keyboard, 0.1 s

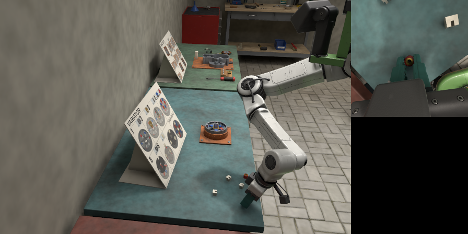R 258 782 874, -30 93 22, 61 0 80, 16. Base. Camera 799, 0 46 89, 100 -1 0

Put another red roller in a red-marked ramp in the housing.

> r7 w1 x16
